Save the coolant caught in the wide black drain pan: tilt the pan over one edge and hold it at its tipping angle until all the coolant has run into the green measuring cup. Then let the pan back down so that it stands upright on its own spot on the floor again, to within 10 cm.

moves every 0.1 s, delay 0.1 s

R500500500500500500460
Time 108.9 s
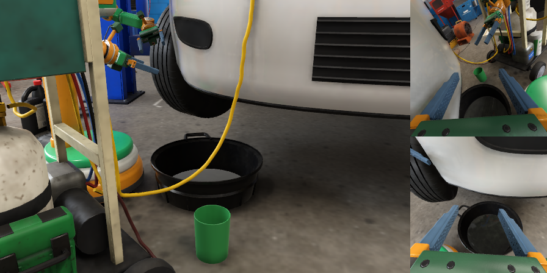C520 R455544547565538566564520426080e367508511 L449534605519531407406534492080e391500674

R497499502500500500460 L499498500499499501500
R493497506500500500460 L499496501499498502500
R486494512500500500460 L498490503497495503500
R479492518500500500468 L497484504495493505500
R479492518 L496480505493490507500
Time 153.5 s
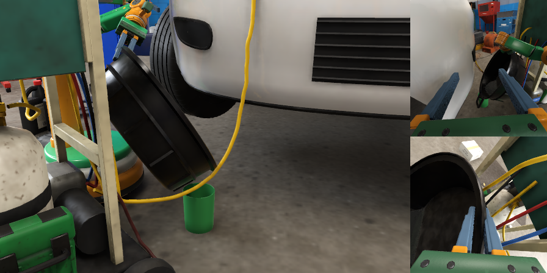C520 R442532492486555418415450482014e401510546 L446499611546518413412500453080e367481661

R498497504500501499500
R499497503499501499500
R499497503
R499496503501500499500
R500496503500500499500
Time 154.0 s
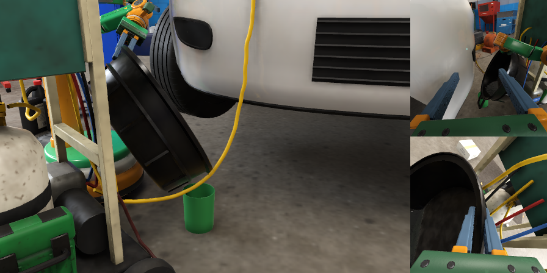C520 R441531493483555418416448482014e402510547 L446499611546518413412500453080e367481661

R500496502499501499500
R500496502
R500496503501500498500
R500495502500500498500
R500495502499500499500
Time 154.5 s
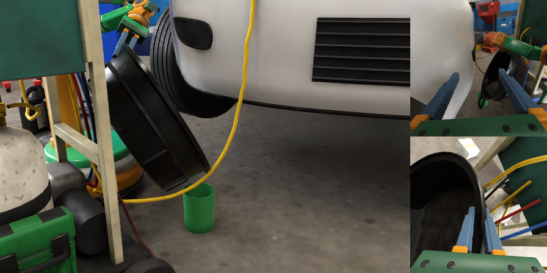C520 R441530494481554418417446484014e403510547 L446499611546518413412500453080e367481661

R500496502499500499500
R500496502
R500496502500501499500e503499505
R500495502e504498508
Re502499505
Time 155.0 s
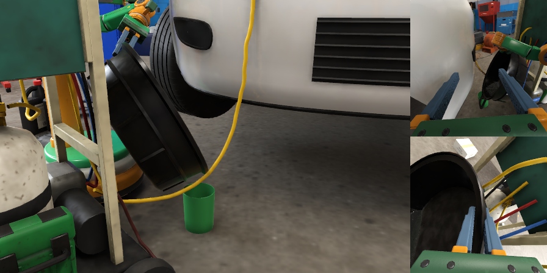C520 R441529494479552417419443486014e404509548 L446499611546518413412500453080e367481661

R500496502
R500496502499500499500
hold
R500497501500500499500
hold
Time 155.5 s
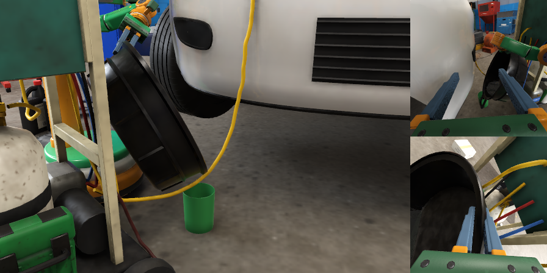C520 R441528495479551417419443485014e405509549 L446499611546518413412500453080e367481661

R500496501
R500496501499500499500
R500496502
hold
hold
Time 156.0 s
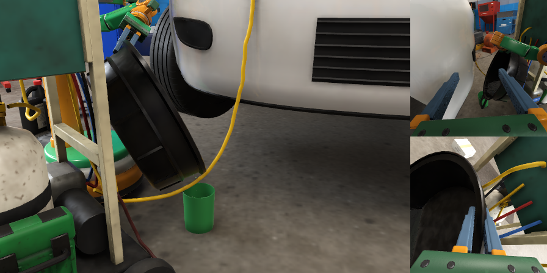C520 R441528495478551417420442485014e405509549 L446499611546518413412500453080e367481661

R500497501499500498500
R500496501499500499500
hold
R500497501
hold
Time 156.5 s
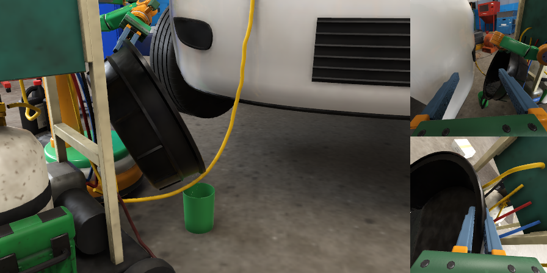C520 R442527495478550416420441486014e406509549 L446499611546518413412500453080e367481661

R500497501500499499500
R501496501
R500496500500500499500
R500497500
R500498501499500498500
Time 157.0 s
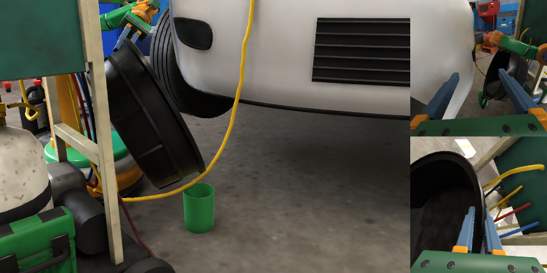C520 R442527495478549416421440486014e406509548 L446499611546518413412500453080e367481661

R500497501500499499500
hold
hold
R500497500
hold
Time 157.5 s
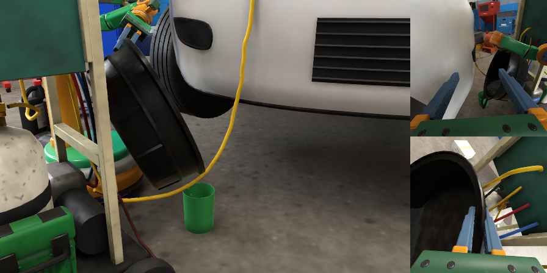C520 R442526494478549416422439485014e406509548 L446499611546518413412500453080e367481661

hold
hold
R500498501
hold
hold
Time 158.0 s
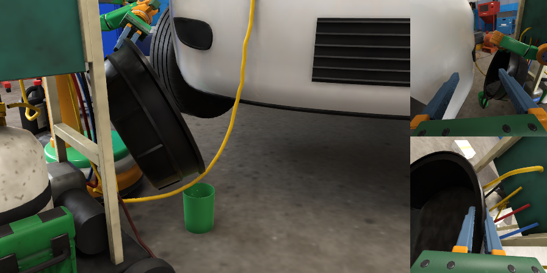C520 R442526494478549416422440485014e406509548 L446499611546518413412500453080e367481661

hold
hold
hold
hold
hold
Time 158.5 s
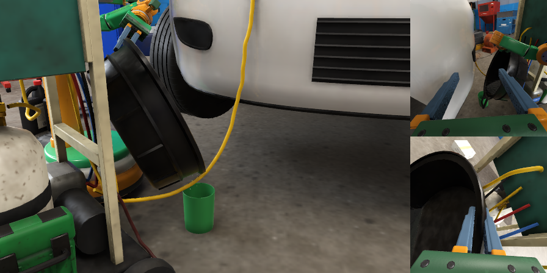C520 R442526494478549416422440485014e406509548 L446499611546518413412500453080e367481661

hold
hold
hold
hold
hold
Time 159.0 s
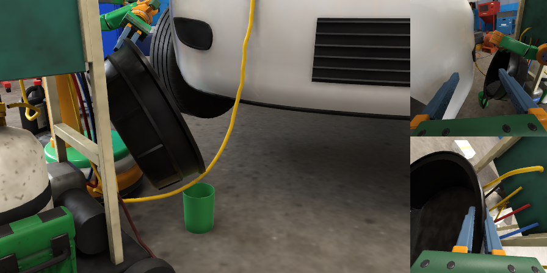C520 R442526494478549416422440485014e406509548 L446499611546518413412500453080e367481661

hold
hold
hold
hold
hold
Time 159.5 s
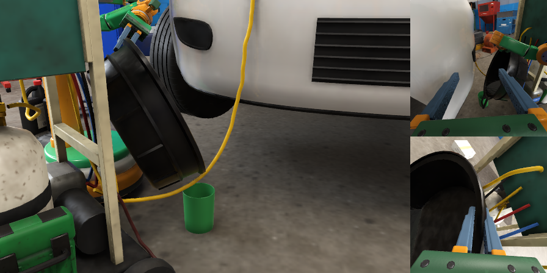C520 R442526494478549416422440485014e406509548 L446499611546518413412500453080e367481661

hold
hold
hold
hold
hold
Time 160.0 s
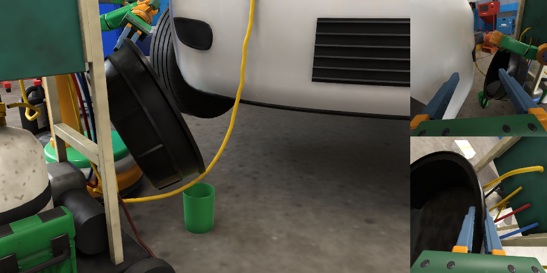C520 R442526494478549416422440485014e406509548 L446499611546518413412500453080e367481661

hold
hold
hold
hold
hold
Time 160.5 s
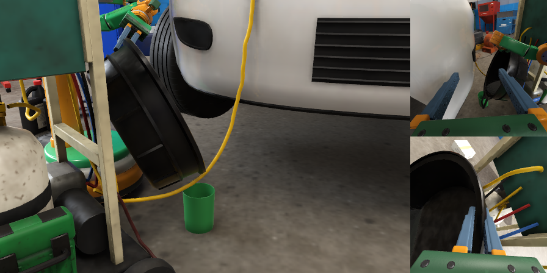C520 R442526494478549416422440485014e406509548 L446499611546518413412500453080e367481661

hold
hold
hold
hold
hold
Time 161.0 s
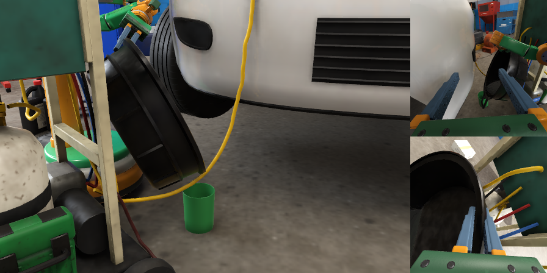C520 R442526494478549416422440485014e406509548 L446499611546518413412500453080e367481661

hold
hold
hold
hold
hold
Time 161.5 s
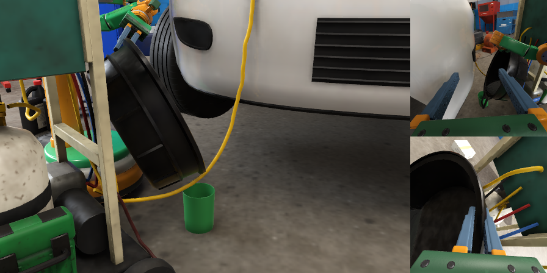C520 R442526494478549416422440485014e406509548 L446499611546518413412500453080e367481661

hold
hold
hold
hold
hold
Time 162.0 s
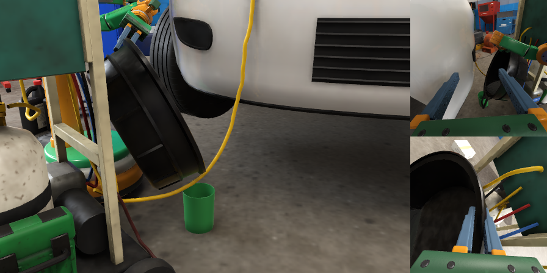C520 R442526494478549416422440485014e406509548 L446499611546518413412500453080e367481661

hold
hold
hold
hold
hold
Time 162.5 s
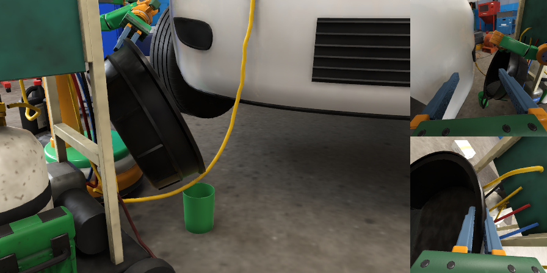C520 R442526494478549416422440485014e406509548 L446499611546518413412500453080e367481661

hold
hold
hold
hold
hold
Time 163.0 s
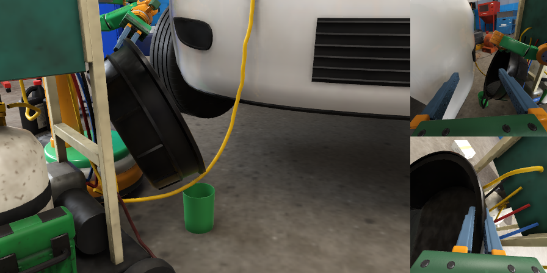C520 R442526494478549416422440485014e406509548 L446499611546518413412500453080e367481661

hold
hold
hold
hold
hold
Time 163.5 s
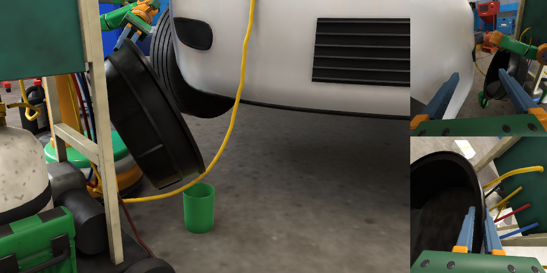C520 R442526494478549416422440485014e406509548 L446499611546518413412500453080e367481661

hold
hold
hold
hold
hold
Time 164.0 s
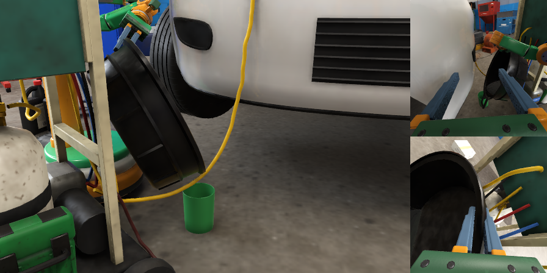C520 R442526494478549416422440485014e406509548 L446499611546518413412500453080e367481661

R500497501
R500496501
hold
R499497501499499499500
hold
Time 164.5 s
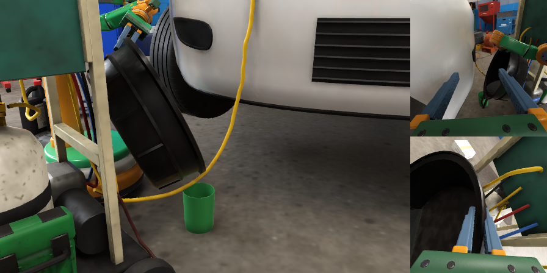C520 R442526494478549415422439485014e406509548 L446499611546518413412500453080e367481661

R500497500
hold
R500498500
R500498500499500499500
hold
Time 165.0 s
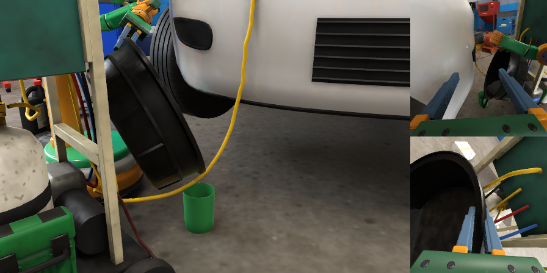C520 R442526494478548415423439485014e406509548 L446499611546518413412500453080e367481661

R500497501500499499500
R500497501
R500497500499500499500
R500497499499500499500
R501498500
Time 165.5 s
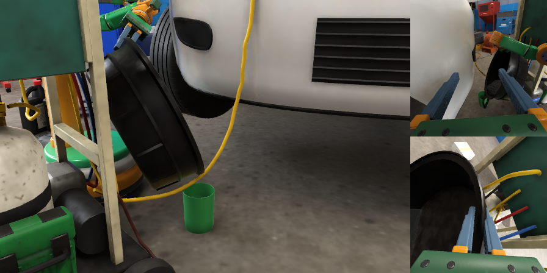C520 R442526493478547415424437485014e406509548 L446499611546518413412500453080e367481661

R501498501500499499500
hold
R500497500
R501497500501500499500
R501497500499499499500
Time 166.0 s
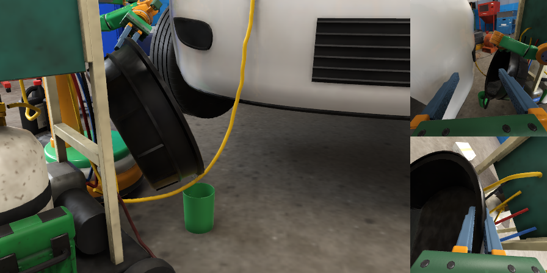C520 R443526493479548415424437483014e407509547 L446499611546518413412500453080e367481661

R501497501
R501497501500499499500
R501497501
R501497500499500499500
R501496500
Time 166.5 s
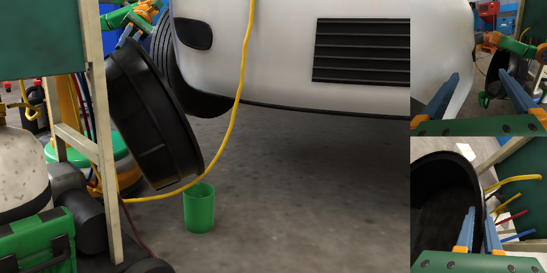C520 R444525493479547414425436483014e407509547 L446499611546518413412500453080e367481661

R502496501500499500500
R502497501
R501498501499499499500
R501497500
R501497500500499499500
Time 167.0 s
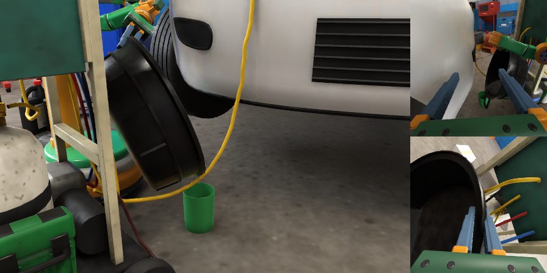C520 R445525493480546413426435482014e407509547 L446499611546518413412500453080e367481661

R502497500
R502497501498499499500
R501497501
R501497500501499500500
R502496500
